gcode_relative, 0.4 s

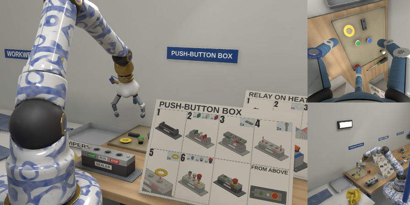R 643 47 167, 41 2 -91, 58 -78 24, 104, tips 0 -63 147, 50 29 146, -51 29 146. Base. Camera -391 -416 468, 92 33 -23, 34 -94 3

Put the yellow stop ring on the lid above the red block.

G91 G1 X18.9 Y27.4 Z-46.9 A-1.3 B15.4 C4.3 S72.4
M100 (thumb) 0.0 10.2 0.1
M100 (index) -12.0 -6.6 0.1
M100 (middle) 12.2 -7.4 0.1
